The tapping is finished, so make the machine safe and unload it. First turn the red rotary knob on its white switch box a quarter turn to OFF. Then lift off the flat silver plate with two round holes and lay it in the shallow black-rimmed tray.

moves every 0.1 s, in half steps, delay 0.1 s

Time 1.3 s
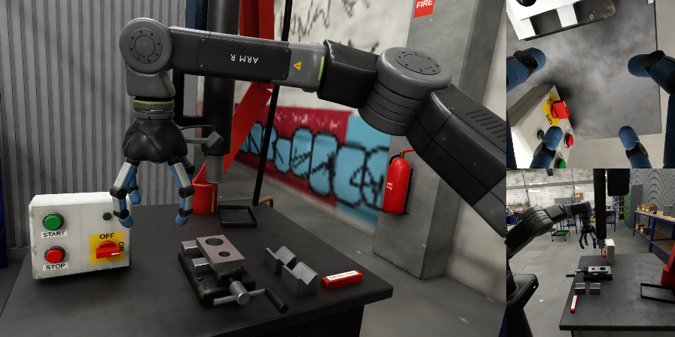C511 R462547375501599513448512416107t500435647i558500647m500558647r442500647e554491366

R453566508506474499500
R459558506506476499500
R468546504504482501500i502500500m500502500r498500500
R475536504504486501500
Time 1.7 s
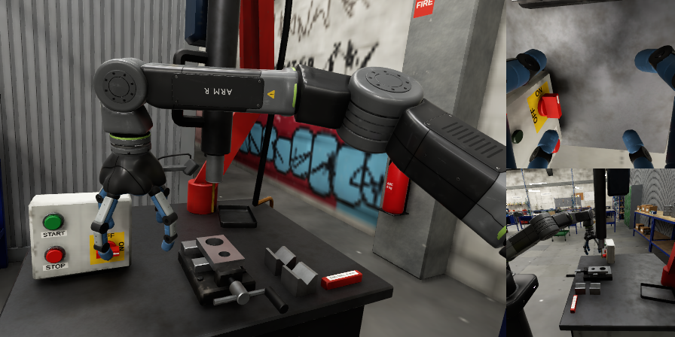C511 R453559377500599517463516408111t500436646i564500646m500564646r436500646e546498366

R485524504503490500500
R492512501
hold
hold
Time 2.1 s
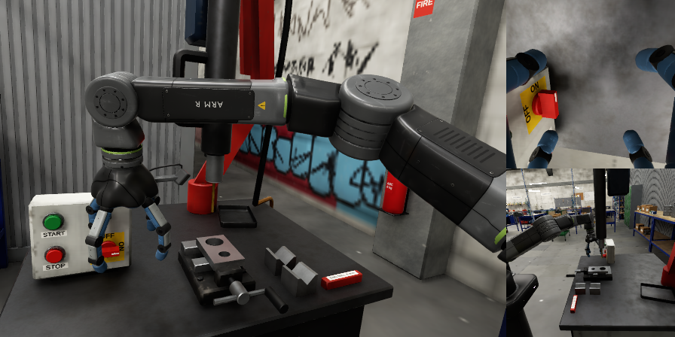C511 R451563377499598518469517407112t500437646i564500646m500564646r436500646e543501366

R500502500
R497512508
R496524517
R494534523
R494538523
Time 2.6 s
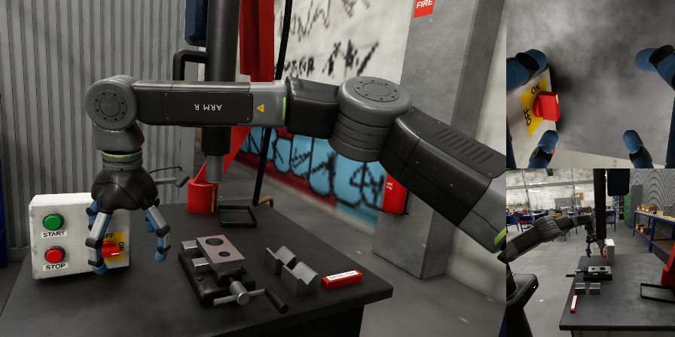C511 R450565379499598518468517407112t500437646i564500646m500564646r436500646e542502366

R494538515
R494534505
R494528498
R495532497
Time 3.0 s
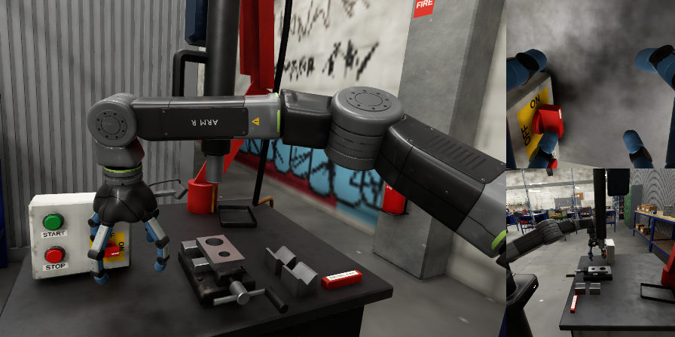C511 R449571382499598518468517407112t500437646i564500646m500564646r436500646e541505367

R498532499
R502530501
R509522504r503500501e506512512
R515516506
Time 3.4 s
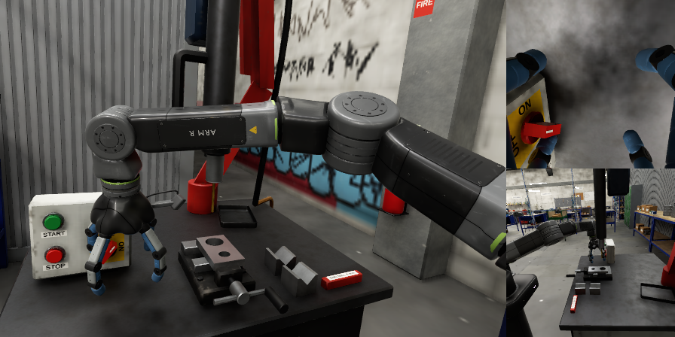C511 R448576381498598519468517407112t500437646i564500646m500564646r433500646e541507367

R513510502r504499501
R507504493r506499501
R501494474
R500488458r507498501
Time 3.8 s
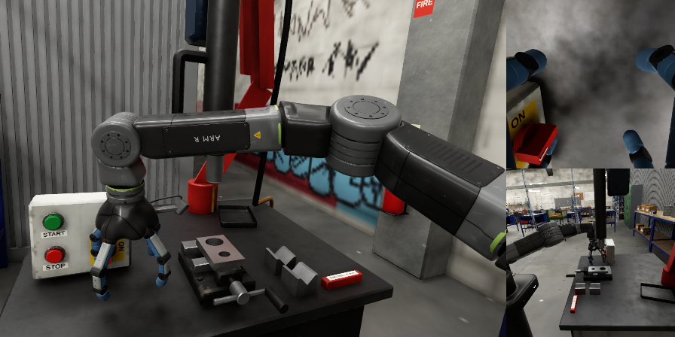C511 R450578381498598519469517407112t500437646i564500646m500564646r433501646e542508369

R499490463
R499494480r501500500
Rr498500499
hold
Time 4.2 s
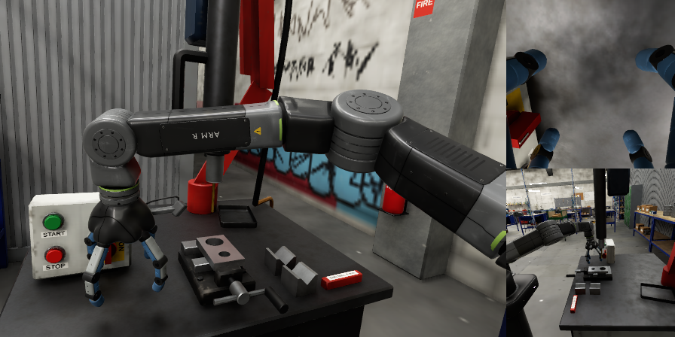C511 R450577376499598519468517407112t500437646i564500646m500564646r439499647e542506368

hold
R520492502498502499500
R544484507497504498500
R570472512497504498500
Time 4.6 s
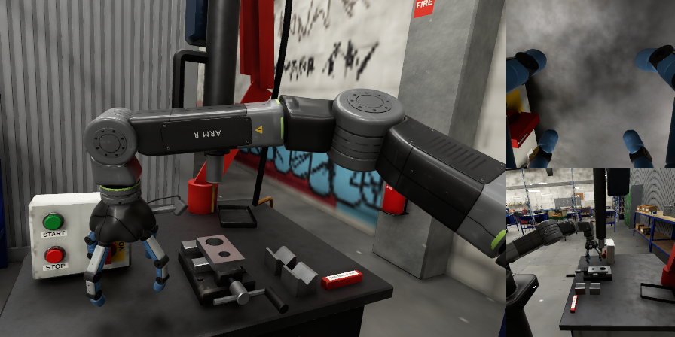C511 R452576376499598518468517407112t500436646i564500646m500564646r436500646e542505368

R583466514497502498500
R595460521496500499500e594460527
R601460527e605464525
R598466535496500502500
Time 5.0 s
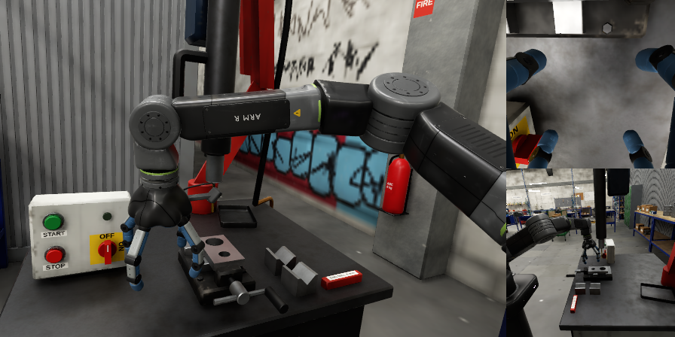C511 R468569379500599516467515407112t500436646i564500646m500564646r436500646e556498372

R588476538498500503500
R575488543498500503500
R564498545498500503500
R553506542496500502500
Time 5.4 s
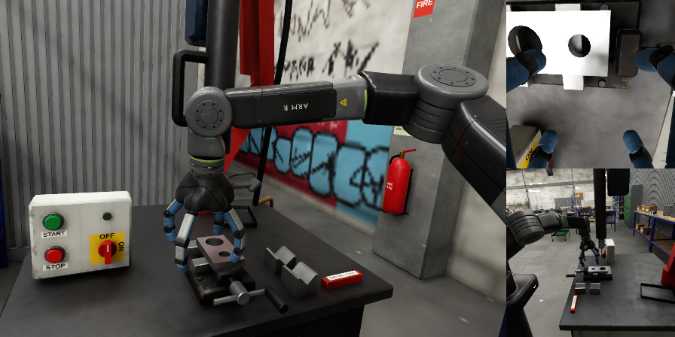C511 R483565386498599515467513407112t500436646i564500646m500564646r436500646e574493376

R544508538497500505500e551510511
R533510533497498505500
R525510527499498504500
R514506515
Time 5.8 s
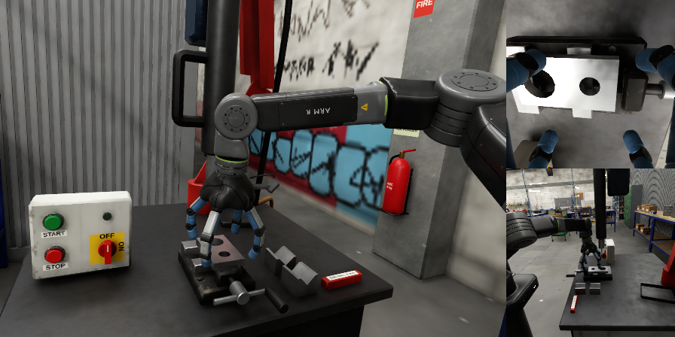C511 R491567393495599513467510406112t500436646i564500646m500564646r436500646e585494377

hold
R502500501500498500500
R500500500
hold
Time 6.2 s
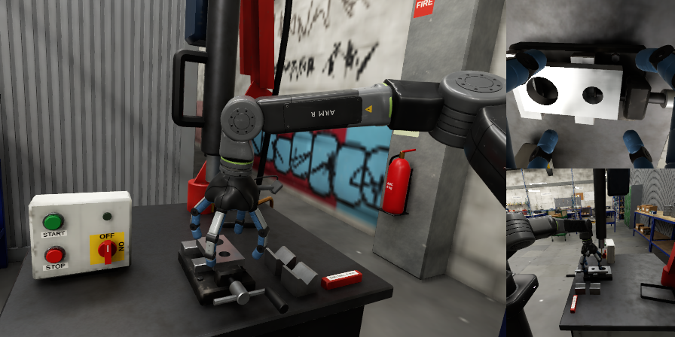C511 R492567394494599513468510406112t500436646i564500646m500564646r436500646e587494378

R499502502
R495510507
R491520513
R490526515
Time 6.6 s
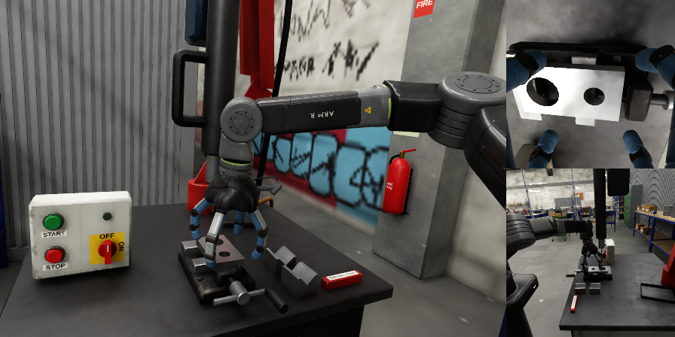C511 R492568395494599513468510406112t500436646i564500646m500564646r436500646e587495378

R494528513
R497526508
R498522506
hold
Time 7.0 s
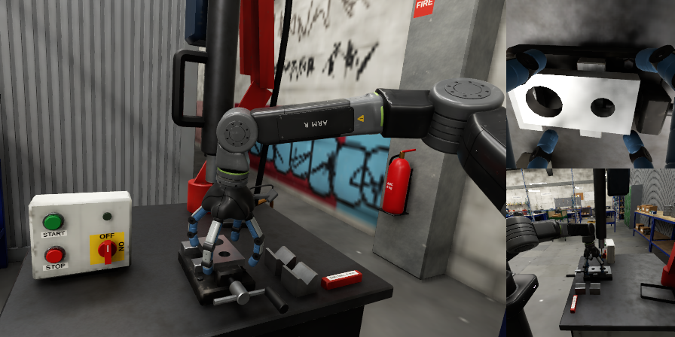C511 R491573397494599513468510406112t500436646i564500646m500564646r436500646e585497379

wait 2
Rt500503500i497500500m500497500r504500500
Rt500509500i491500500m500491500r509500500
Rt500512500i488500500m500488500r513500500
Ri488500500m500488500r513500500
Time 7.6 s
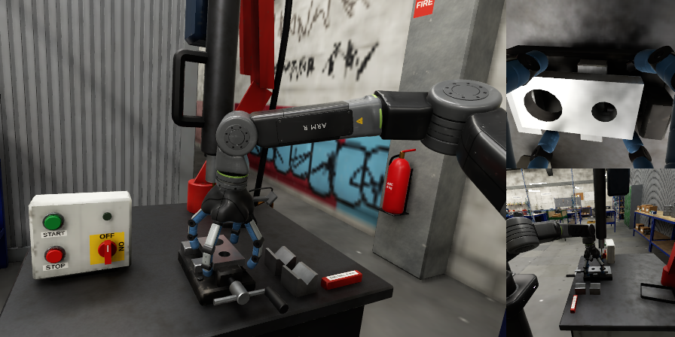C511 R491574397494599513468510406105t500440646i561500646m500561646r440500646e584498379

Rt500505500i488500500m500488500r500500501
Rt500496500i495500500m500495500r505500500
Rt500505500i485501498m501485498r517499498
Rt500514498i475503495m502475495r530499494
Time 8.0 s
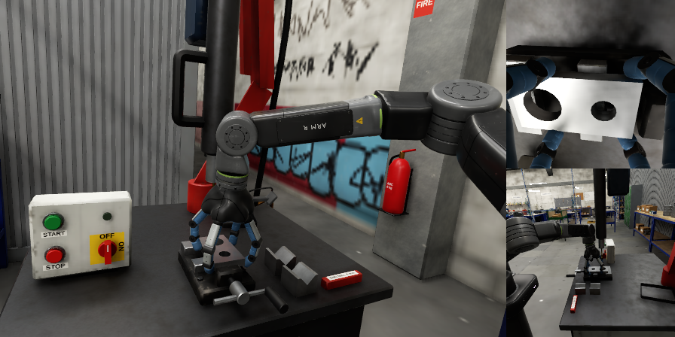C511 R491574397494599513468510406091t500446647i552498647m498553647r445501647e584498379

Rt500518498i472503494m503473494r529498494
Ri473505494m505476495r524494495
Rt500517497i474507494m507478495r522491495
Ri475508494m508478495r522489494
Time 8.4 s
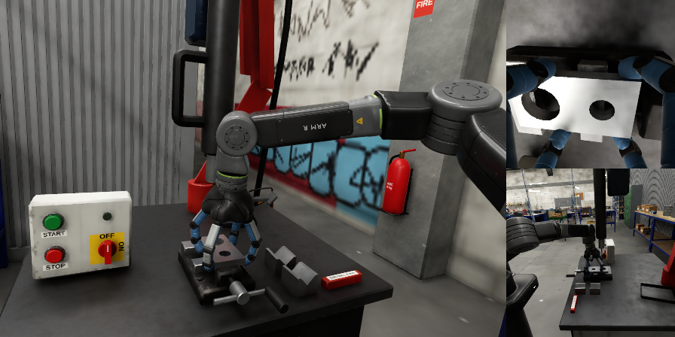C511 R491574397494599513468510406085t500447646i549496646m496547646r453504646e584498379

Rm509478495r522488494
hold
R500498497i475510494m510478495r522486494
R501484496
R509470491m512478495r522484494
R526456484502498501500e535480488
R550452481502496504500i475511494m513479495r522482494
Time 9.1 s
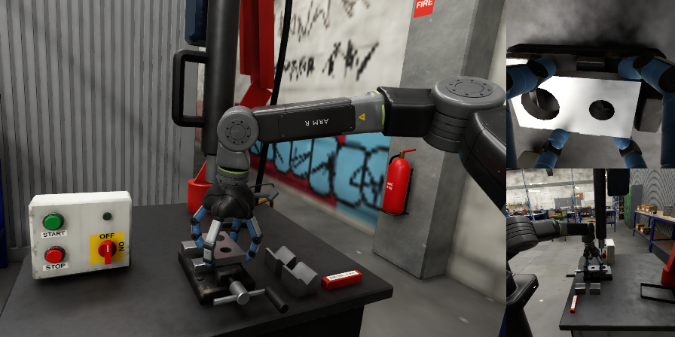C511 R491571396494599513468510406085t500446646i549496646m496547646r453503646e585497379

R573456505503498510500
R583470539504502512500i474513494m514479495
R569490583503506510500
R542506610501510506500e531528512
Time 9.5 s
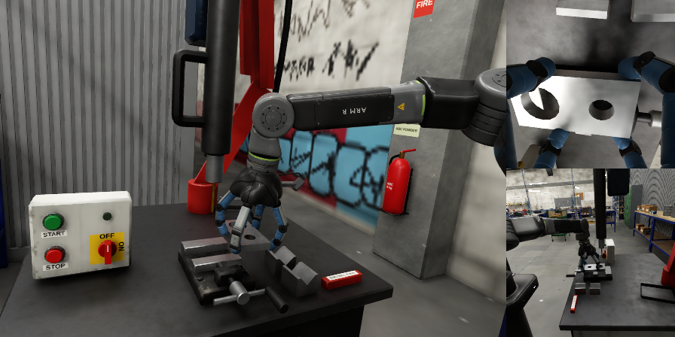C511 R504564399488598515468510406085t500446646i549496646m496547646r452503646e600493376

R514514630499514502500i474514493m516479494r522482493e489540526
R496518631500516500500e461542531
R483516632503516500500e440538529
R477514630504516498500i474515493m517479495e427540527
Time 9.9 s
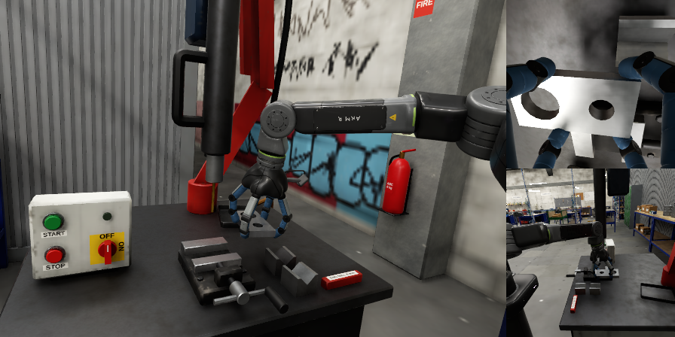C511 R507567422488598515460509409085t500446646i549496646m496547646r453503646e601499379

R472512630507516497500
R469512627508516499500
R467510623512514501500i473516493m518479494r521482494
R470510616512512504500
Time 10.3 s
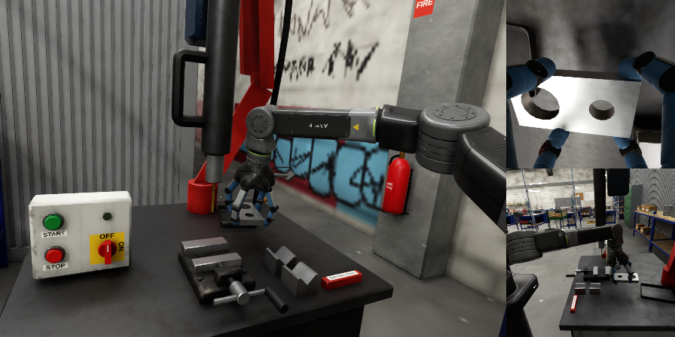C511 R502570447491598519451512414085t500446646i549496646m496547646r453503646e586507384

R472508605515512506500
R478508594514510508500
R484508579514508508500
R486506568513506509500i473517493m519478494
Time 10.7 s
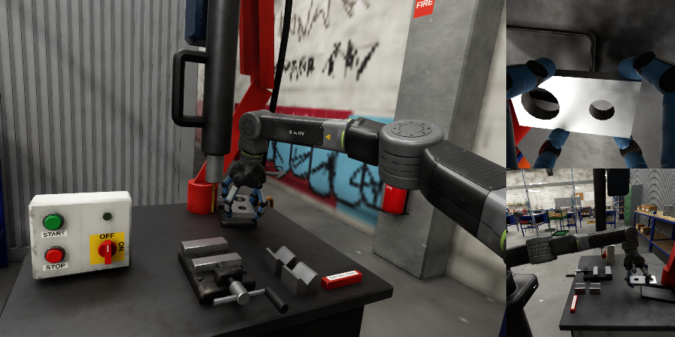C511 R497572466489596527445516418085t500446646i549496646m497547646r452503646e570515384

R491504555513504509500
R493504541510504507500
R497502525508502503500i473518492
hold
